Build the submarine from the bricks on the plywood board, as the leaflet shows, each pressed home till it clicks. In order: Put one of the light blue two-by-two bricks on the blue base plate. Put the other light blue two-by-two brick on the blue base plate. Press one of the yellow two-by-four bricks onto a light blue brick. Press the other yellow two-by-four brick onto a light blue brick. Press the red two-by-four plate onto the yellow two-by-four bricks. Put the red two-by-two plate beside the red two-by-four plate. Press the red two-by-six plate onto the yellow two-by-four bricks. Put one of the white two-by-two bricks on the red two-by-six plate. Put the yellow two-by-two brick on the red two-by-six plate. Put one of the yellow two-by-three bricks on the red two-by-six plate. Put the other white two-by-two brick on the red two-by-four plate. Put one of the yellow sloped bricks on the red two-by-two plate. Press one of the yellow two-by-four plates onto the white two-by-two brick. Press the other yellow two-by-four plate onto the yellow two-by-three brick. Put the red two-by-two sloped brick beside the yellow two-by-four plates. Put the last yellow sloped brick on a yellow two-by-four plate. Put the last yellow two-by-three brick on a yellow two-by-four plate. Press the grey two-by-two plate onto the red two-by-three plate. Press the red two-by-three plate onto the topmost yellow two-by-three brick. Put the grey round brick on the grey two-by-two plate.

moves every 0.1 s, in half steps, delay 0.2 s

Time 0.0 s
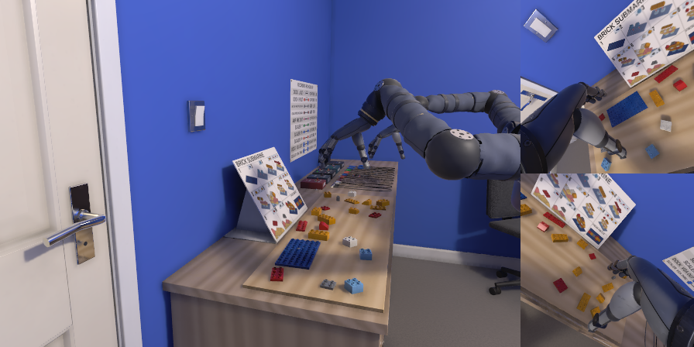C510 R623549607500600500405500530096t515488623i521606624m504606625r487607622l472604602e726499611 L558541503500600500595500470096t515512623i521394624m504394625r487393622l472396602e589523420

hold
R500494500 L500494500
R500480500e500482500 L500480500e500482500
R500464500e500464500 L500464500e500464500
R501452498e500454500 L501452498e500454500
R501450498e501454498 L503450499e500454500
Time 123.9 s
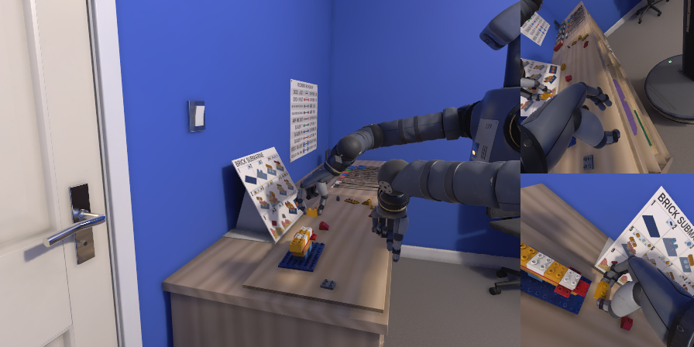C510 R535579517501600500407500537025t515526624i524566626m507567625r490542556l478541551e597529578 L577584453500600500472500404046t515484624i523423626m506423625r490459566l478461559e607526363

hold
R499500502
R500500500t506538484r500501499
hold
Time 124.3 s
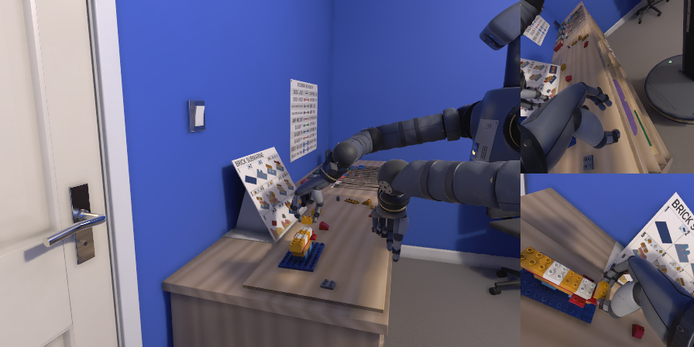C510 R533583514500600500407500536025t515526624i524566626m507567625r490542556l478541551e597531576 L577584453500600500472500404046t515484624i523423626m506423625r490459566l478461559e607526363

R503506504500504500500
R503512506500506500500
R500522504
R496528503
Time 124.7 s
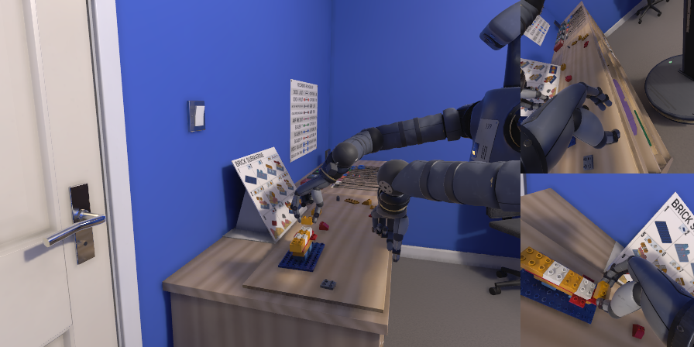C510 R533584515500600500407500538025t516526624i524566626m507567625r490543556l478541551e597532576 L577584453500600500472500404046t515484624i523423626m506423625r490459566l478461559e607526363

R496524500
R496516498e499500497
R498508495
R499504493
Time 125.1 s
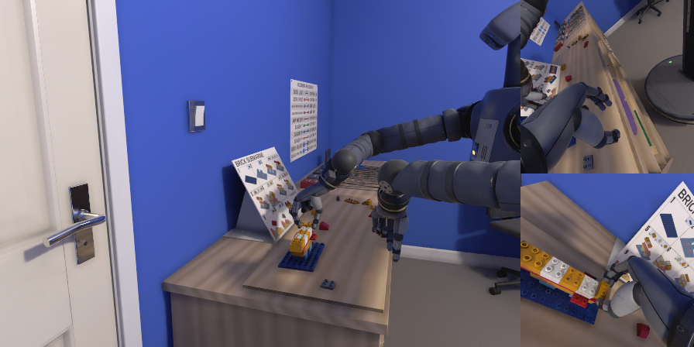C510 R533589515500600500408500539025t516526624i524566626m507567625r490543556l478541551e597533575 L577584453500600500472500404046t515484624i523423626m506423625r490459566l478461559e607526363

R501506494
R505506496
R507506495
R509506496
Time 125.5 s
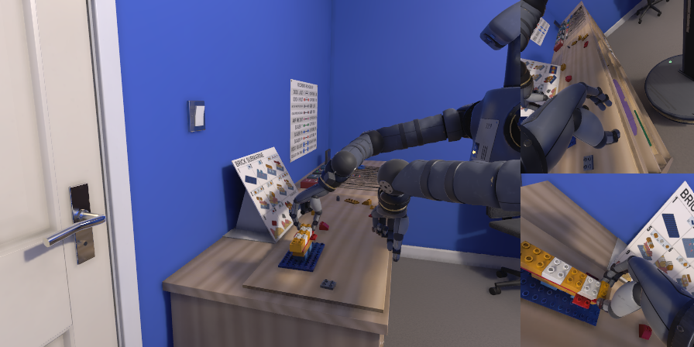C510 R532589514500600500408499539025t515526624i524566626m507567625r490543556l478541551e597533574 L577584453500600500472500404046t515484624i523423626m506423625r490459566l478461559e607526363

R510506494
hold
R504506497
R498506499
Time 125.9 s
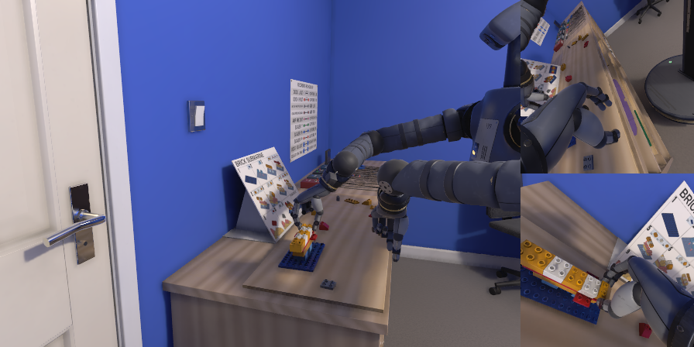C510 R534589514499600500408499539025t515526624i524566626m507567625r490543556l478541551e597534575 L577584453500600500472500404046t515484624i523423626m506423625r490459566l478461559e607526363

R498516499
R500526500
R500526500
Rt505539483
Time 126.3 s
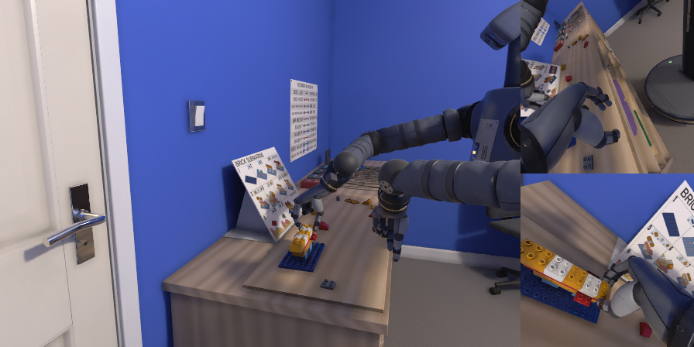C510 R534590514499600500408499539025t515526624i523566626m507567625r490543556l478541551e597534574 L578584453500600500472500404046t515484624i523423626m506423625r490459566l478461559e607526363

hold
hold
R500510500t502521494i499489497m499491497
R500500500t501500500i500499500m500499500
R498498499t500498500i500501500m500501500
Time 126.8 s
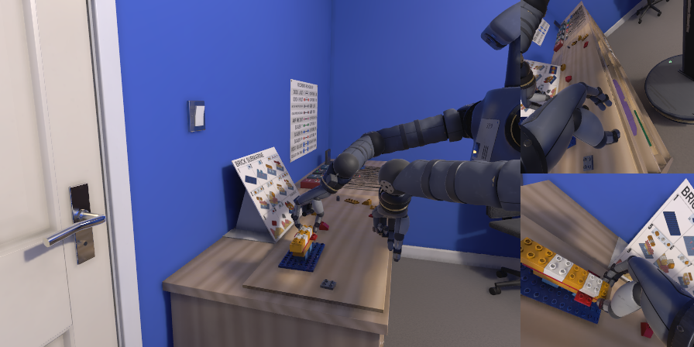C510 R534590514499600500408499539025t515526624i523566626m507567625r490543556l478541551e597534575 L578584453500600500472500404046t515484624i523423626m506423625r490459566l478461559e607526363

R500494500t500498500i500503500m500503500
R504470505t500498500i500504500m500504500
R509448514t500493500i500508500m500508500r500499502l500499501
R515452528i500508500m500507500r501496503l501498505e506472531
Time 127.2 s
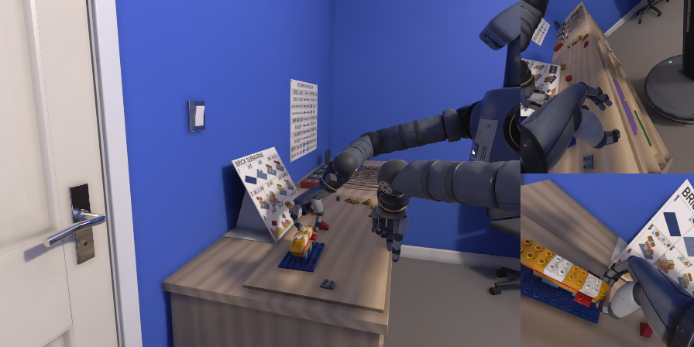C510 R534588514500600500408500538032t515523625i524569626m507570625r490543556l478541551e597533575 L577584453500600500472500404046t515484624i523423626m506423625r490459566l478461559e607526363

R519472537t500495500r500499505l500499504e513478539
R514486530t500499500m499501500r500499504
Rm499500500r500500507l501499504
Rr500501504l501499504
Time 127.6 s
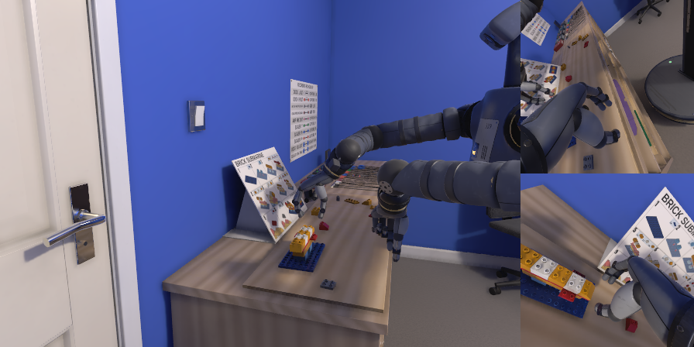C510 R537580520500600500408500539045t514516625i524576626m507576625r490541560l478540555e599529582 L577584453500600500472500404046t515484624i523423626m506423625r490459566l478461559e607525363

Rr500501503l501499504
Rr500500501l500500501
Rt500497501i499504501m500496498
Rt500488501i497514501m499480487
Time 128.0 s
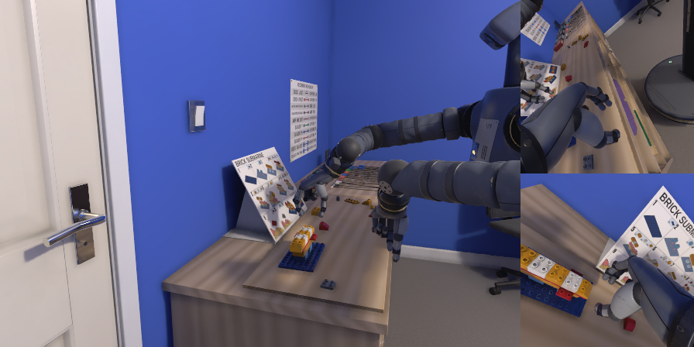C510 R537580520500600500408500539045t514517625i524577626m506576625r490541565l479539559e599529582 L577584453500600500472500404046t515484624i523423626m506423625r490459566l478461559e607525363

Rt500479500i495521500m499472471r500499501
Rt501475498i495524497m500473458l500500501
Rt501481497i494516497m501486464r500500501
Rm501495481
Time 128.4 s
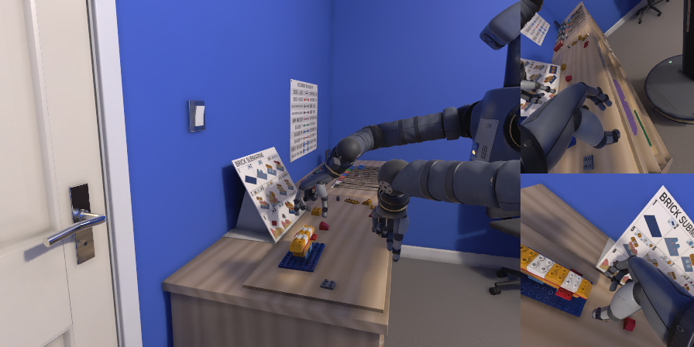C510 R537580520500600500408500539060t515498625i519597626m505548597r490540566l478539559e599529582 L577584453500600500472500404046t515484624i523423626m506423625r490459566l478461559e607525363

Rm500498493
Rm500500496
R502500505t500509501i500496501
R507504529t500516501i500489502
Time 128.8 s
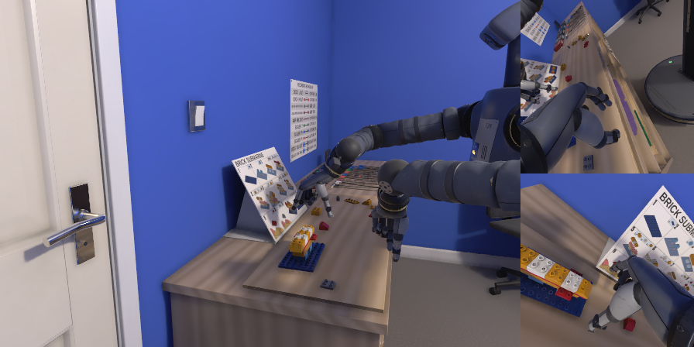C510 R537580520500600500408500539071t515488623i515605624m506543576r490540566l478539560e599529582 L577584453500600500472500404046t515484624i523423626m506423625r490459566l478461559e607525363

R514508559500502500500t500516498i500487501
R520510590500512500500t500513493i500486496
R523512610500526500500t500511488i500489491e547500566
R526514618500544500500t500503495i500491489e545502556
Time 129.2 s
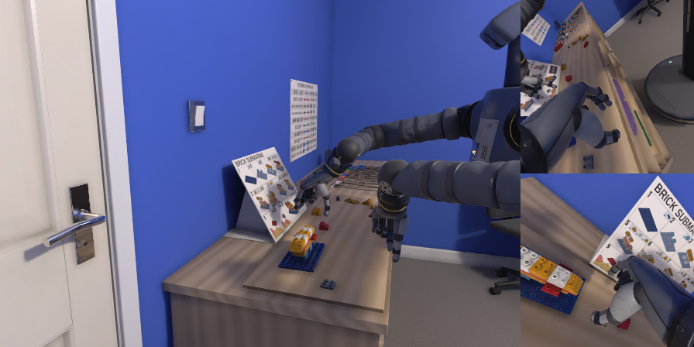C510 R540582532500600500409500542047t515505622i515591625m506544574r490540566l478539560e605530591 L577584453500600500472500404046t515484624i523423626m506423625r490459566l478461559e607525363

R528514619501558498500t500504493i500496492e540504544
R528514619501566498500t500502496i500497495e536508535
R528514619500568500500t500508494i500497502m500500499r500500499l501500499e533506531
R529514620500566500500t500501497i500499497m501500500r499500500l501500500e534504529
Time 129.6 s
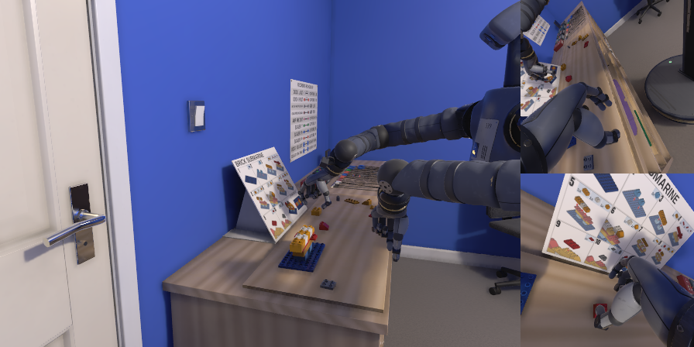C510 R545585558500600500433500574035t516512612i515582614m506544574r490540566l478539560e614531602 L577584453500600500472500404046t515484624i523423626m506423625r490459566l478461559e607526363

R532514619501566498500t500503500i500497499m500500499r500500499e535506528
R541514615501566498500t500506500i501492497m500500497r500500497l500501498e534508525
R549514612503566499500t500498501i500501500m500500501r501500500l500500501e538506527
R557514607502566501500t500497499i500503498r500500501l500500501e541502529
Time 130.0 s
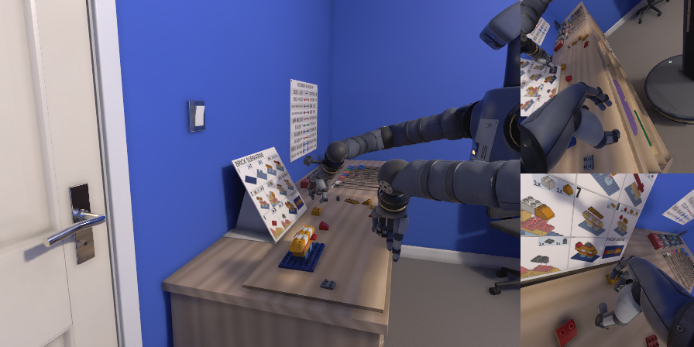C510 R553588584500600499477501597029t516517610i516577612m506544573r490540565l479539559e622532608 L577584453500600500472500404046t515484624i523423626m506423625r490459566l478461559e607526363

R563514603500566500500m500500502
R572514599501566498500
R577512595501566498500
R579512594500564500500
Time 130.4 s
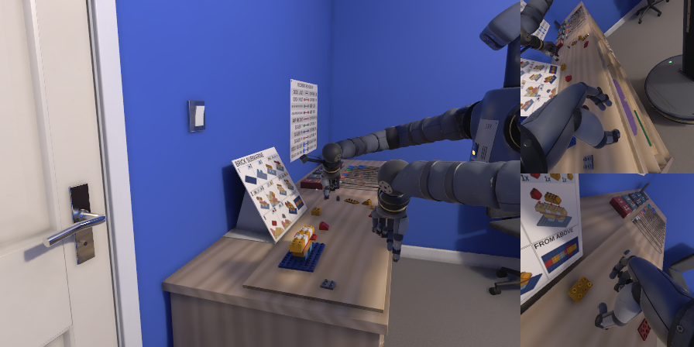C510 R567591607500600500527500596033t516514609i516580610m506544574r490540566l479539560e633533615 L577584453500600500472500404046t515484624i523423626m506423625r490459566l478461559e607526363

R579514594500564500500e549492524
R579514594501566498500
R578514591501564498500
R577516590500548500500
